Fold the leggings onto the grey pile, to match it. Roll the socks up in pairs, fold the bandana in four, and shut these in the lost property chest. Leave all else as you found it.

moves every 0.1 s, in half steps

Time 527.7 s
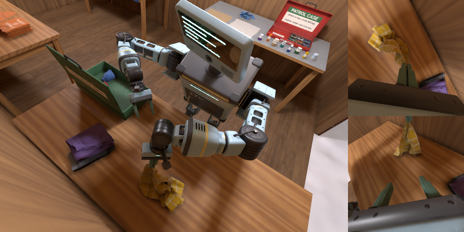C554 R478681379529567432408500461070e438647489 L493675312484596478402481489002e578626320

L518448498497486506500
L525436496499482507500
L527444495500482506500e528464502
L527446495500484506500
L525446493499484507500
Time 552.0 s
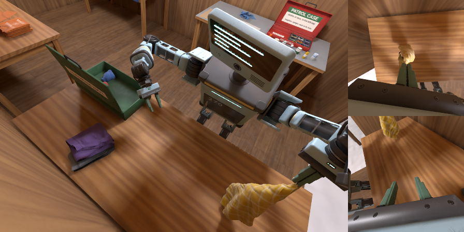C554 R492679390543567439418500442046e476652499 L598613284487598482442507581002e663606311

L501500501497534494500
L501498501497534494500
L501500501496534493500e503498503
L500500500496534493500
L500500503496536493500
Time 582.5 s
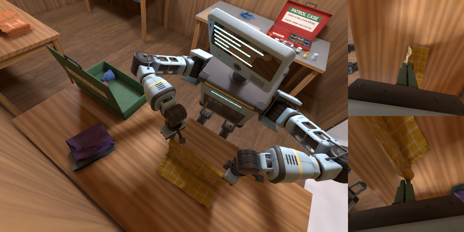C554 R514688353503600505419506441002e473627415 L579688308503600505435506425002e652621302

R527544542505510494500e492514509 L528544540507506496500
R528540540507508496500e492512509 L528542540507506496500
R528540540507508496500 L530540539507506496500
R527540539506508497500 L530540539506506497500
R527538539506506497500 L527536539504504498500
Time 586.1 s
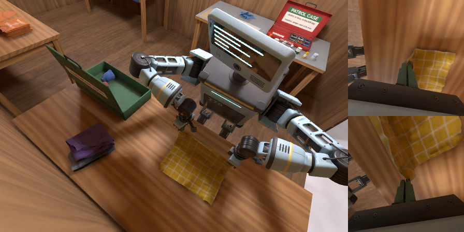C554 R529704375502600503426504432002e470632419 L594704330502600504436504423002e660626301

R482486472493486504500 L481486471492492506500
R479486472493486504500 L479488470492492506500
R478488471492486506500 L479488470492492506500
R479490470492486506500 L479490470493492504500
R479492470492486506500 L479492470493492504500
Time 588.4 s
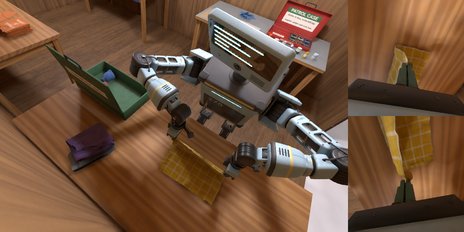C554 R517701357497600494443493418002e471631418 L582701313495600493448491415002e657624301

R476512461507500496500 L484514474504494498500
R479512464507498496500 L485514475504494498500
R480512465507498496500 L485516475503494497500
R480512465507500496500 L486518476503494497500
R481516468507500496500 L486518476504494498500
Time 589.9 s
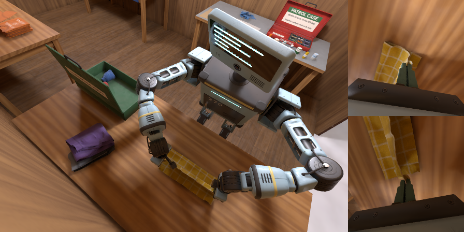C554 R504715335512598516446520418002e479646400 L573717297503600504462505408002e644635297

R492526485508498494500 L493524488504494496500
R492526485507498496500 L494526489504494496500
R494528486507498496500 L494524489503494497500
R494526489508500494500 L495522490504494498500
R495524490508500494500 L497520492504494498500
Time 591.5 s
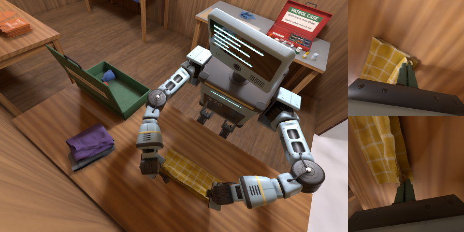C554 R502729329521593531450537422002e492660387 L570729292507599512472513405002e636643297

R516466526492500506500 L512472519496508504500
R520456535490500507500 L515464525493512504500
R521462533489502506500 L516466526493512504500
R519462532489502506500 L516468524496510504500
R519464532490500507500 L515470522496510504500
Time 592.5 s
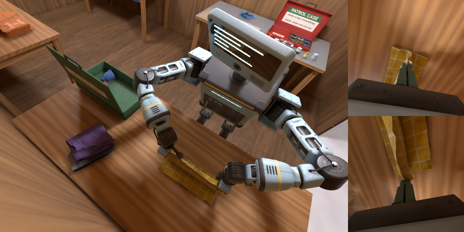C554 R511711345508599512445514418002e475641407 L578713304500600500452500412002e650632298

R518468531493500504500 L518472528494510503500
R519472532493500504500 L519472529496512502500
R519468532493502504500 L518470528496512502500
R519468532493502504500 L519472529496510502500
R521472530493500504500 L519472529494510503500e522480509
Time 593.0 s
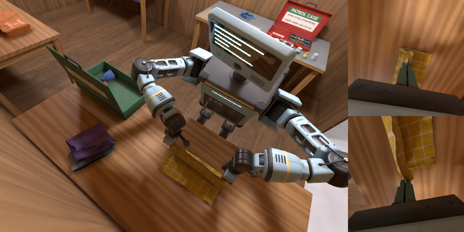C554 R517702353504600504444506418002e472634414 L583705312498600496444495417002e657627300

R521476530493500504500e498474520 L518476528494512503500e523482508
R518480531495500506500 L519480526497512503500e519484509
R516484526493502507500 L518484525497512503500e519490506
R515492525493502504500 L516492524496512502500
R515496522494500503500 L515498522496510502500
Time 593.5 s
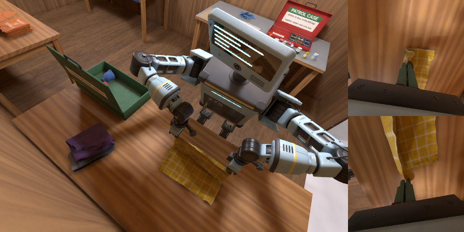C554 R522697361499600498443497418002e471629418 L588701319494600492435490424002e662624302

R513500521494500503500 L514500524497508500500
R512504519 L513504521497508500500
R512506519497500503500 L513510521497508500500
R511510518497500503500 L513514521499508501500
R512514517496500502500 L513518518499508501500
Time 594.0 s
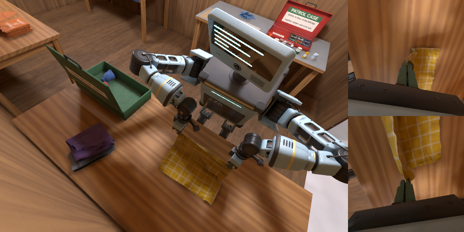C554 R525698366496600494443493418002e471628419 L592702325493599490430488430002e663624302

R510518515496500502500 L512522517497508500500
R507518512497500503500 L510524515497508500500
R504512507 L507516510
hold
L500500500
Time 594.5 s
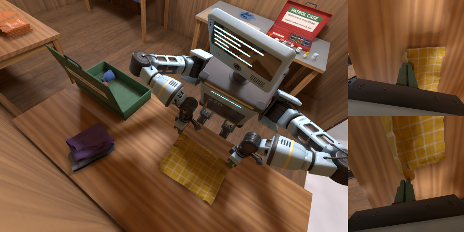C554 R527702369495600492443490418002e471630419 L594707328492599488427486434002e663627301

hold
hold
hold
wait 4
R493508490501500499500 L493506490503496497500e493494499
R485514478506498497500 L488510481506492497500
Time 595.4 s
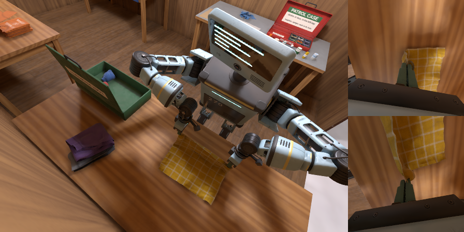C554 R526703367495600493443491418002e471630419 L593707327493599490428488432002e662626301

R479516472508498494500 L484514476507490496500
R481516471510500493500 L484514476507490496500
R482516472508500494500e504508487 L484514476506490497500
R482518472508500494500 L484514476506490497500
R482516472507500496500 L485516478507490496500
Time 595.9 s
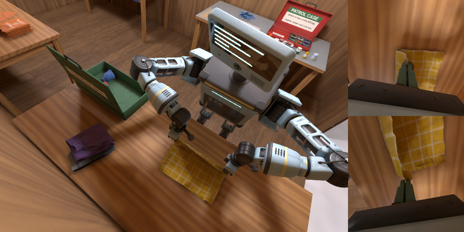C554 R521707360501600502444502417002e471634416 L589711320497600496434495425002e659628300

R481518474508500494500 L484516476507490496500
R481518474508498494500 L484516476506490497500
R482520472508498494500 L485516478506490497500
R481522471508500494500 L485518478504490496500
R479522470508500494500 L484520476504490496500
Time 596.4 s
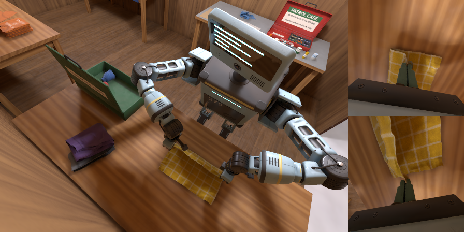C554 R515713353507599510445512418002e472639411 L584716314501600501442501419002e654632298

R481524468507498496500 L484520474504488496500
R481526468507498496500 L484520474503488497500
R481526468508500494500 L484522474503488497500
R479526470508500494500 L484522474504488496500e479512496
R481526468505498494500 L485522475506490497500e476510497
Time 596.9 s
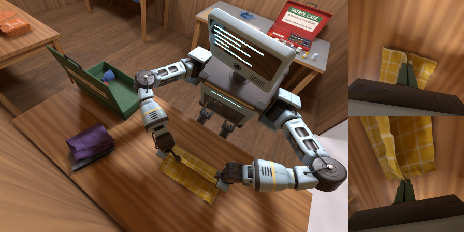C554 R510720344512598517446521418002e476646404 L580721307505600505451507413002e648636297

R481526471507498496500 L485522478503490497500
R485522475508500494500e520520470 L488518481503488497500
R486520476508500494500e522516471 L488516481503488497500
R487518479507500496500 L489516482503492497500
R488518481506500497500 L491514483503494497500
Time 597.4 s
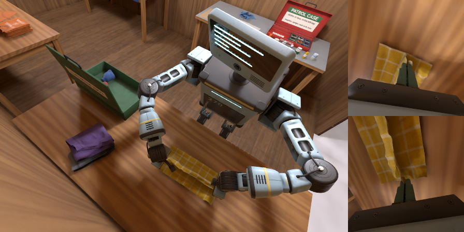C554 R506725338517595524448530420002e481652397 L577726302507599509459511409002e643639297

R489516482506500497500 L491512486503494497500
R488514483504500496500 L491512486503494497500
R488514483504500496500 L491510486503494497500
R490514485506500497500 L493510488503494497500
R493512488506500497500 L494510489503494497500
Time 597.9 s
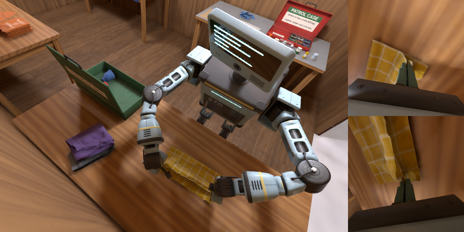C554 R504729333521593529449536421002e486657392 L574729298509599512464515408002e639642297

R493510488506500497500 L495510490503494497500
R494510489506500497500 L495508490503494497500
R496510493506500497500 L497508492
R496504496 L498504496501498499500
L499500499
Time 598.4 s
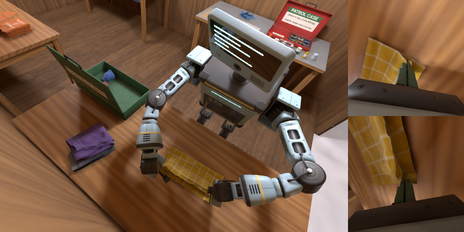C554 R502731331523592533450540423002e491660388 L574731296510598515468517407002e637644297

hold
hold
hold
R498506496 L497506494496500502500
R498510493499500501500 L493510490493500504500
R500512492 L493512490492502506500
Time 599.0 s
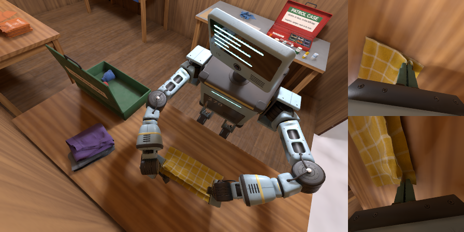C554 R502732331523592532450539423002e492661387 L573732295509599512468514406002e637644297

R498510490499498501500 L493510490492502506500
R498506493499498501500 L493508490492500506500
R497504494 L494506492493500504500
R499502499499500501500 L497502494
L499500499499500501500
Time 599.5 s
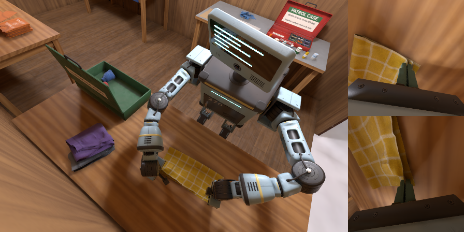C554 R502734329521593531450538422002e494662386 L571734293505600506466507406002e637644297

R500498500
L500500500
hold
hold
R500500497497502500510 L500500497499502501510
L497500494
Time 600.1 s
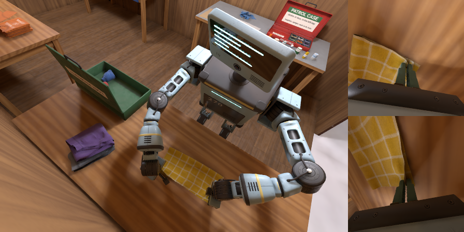C554 R502734329521593530450537422012e493662386 L571734293504600505466506406012e637644296

R498500496496502502500 L496500493496500502500
R497500494494500503500 L497502494496500502507
R494498495493500504500 L498500493497500503500
R494500495492502506500 L497500492497500503506
R493500490490502507500 L497500492
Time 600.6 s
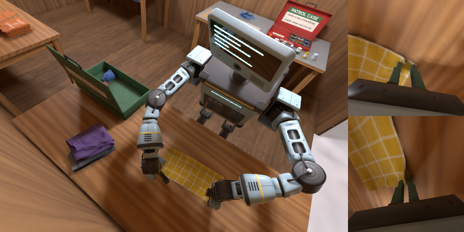C554 R501734327518595524447530420012e491661388 L570734291502600502466503406025e638644296

R490500490490502507503 L497500492499502501507
R488500489492502506500e494486503 L497500492499502501500
R490500488492504506500 L495500490499502501506
R491498486490502507500 L495498490499502501500
R491498489490502507500 L495498487
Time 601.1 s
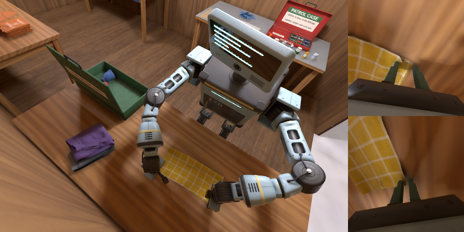C554 R498733324512598515444519419015e489658389 L569733288500600501464501407038e637644296

R493496493492504506500 L494498483497500500500
R494494495492504506503 L492498482
R494490495492504506500 L491496480
R498486496492506506500 L491492483500500500503
R501480501495512506500 L493486490500502500500
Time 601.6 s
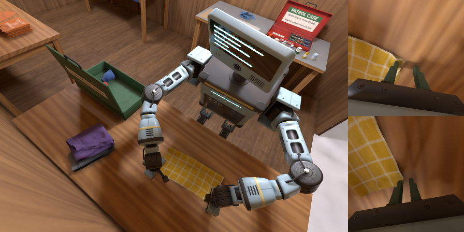C554 R497731323507599508439510421018e486655392 L567732284501600500464500407041e636645297

R506472505496516504505 L494478497500506500500
R513462512496518504500 L493468502500506500500
R519456518496518504500 L492462503500506500500
R522456520496518504500 L490460505500506500500
R523460522497520503504e488460519 L492462506500506500500e497474503
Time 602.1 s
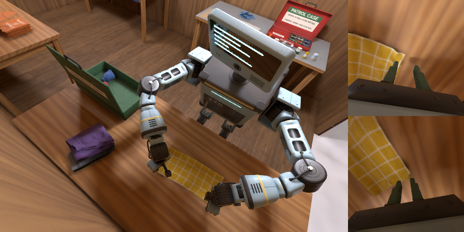C554 R501720327503600503427504432027e481647397 L565723284501600500459500409041e635641297

R526466522497526503500 L488464507500508500500
R529470522497530503500 L488468510500508500500
R533474523496532502500 L486470515500508500500
R532474522496532502500 L485472516500506500500
R522484515499520501500 L489482512
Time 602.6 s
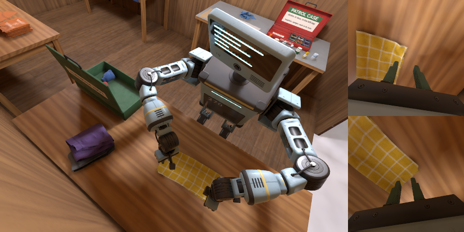C554 R509713332501600498411500454027e479639401 L561715288500600500453500412041e634636298

R509494505500506500503 L496494504
hold
hold
hold
hold
R526500516499514501500 L481506515501502501500
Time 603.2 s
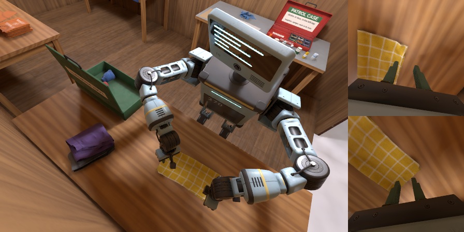C554 R509713333501600498411500455030e479638401 L561715288501600500453500412041e633636298

R555502532499528501500e503478503 L461510527503502500497
R565502539496534502500 L453512533
R562500536497534503503 L457510531501500499497
R558502532499534501500 L461512530
R556504525497534500500 L463512525503502500500
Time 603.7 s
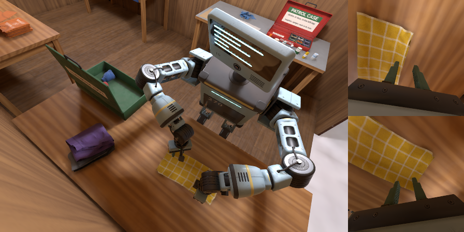C554 R525713341498600496402497482033e481633401 L551717295501600502452502412037e623638301

R550504520497534500500 L467514524
R544504511499532501500 L471514519
R540504504497528500500 L475512518
R538506500497524500500e523490478 L476512516
R537510499497522500500e525492477 L479512516503500500500
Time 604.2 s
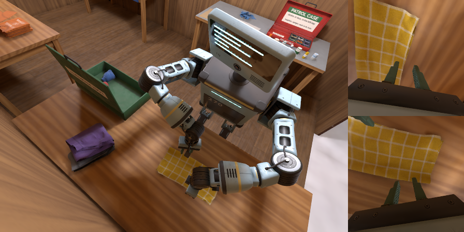C554 R536714344496600494401496510033e486631395 L543721301501600503452503413037e615641303

R535512497497522500500e522502477 L481514515
R534516496497520497500e522508477 L482512513
R534518493497520497500e519512477 L482514513
R534522493497520500500e523510475 L485516513
R532522492497522500500 L485514510
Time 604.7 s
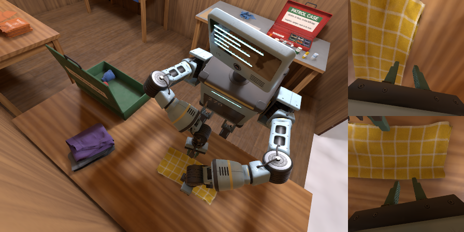C554 R546719343495600492404497529033e492633389 L538725304502600504452505413037e610644305

R531524490496522499500 L488512507
R529524489496520499500 L490512507501500499500
R528526488496520499500 L493514507
R525526485499520499500 L496514504
R515516490499512499500 L499508501
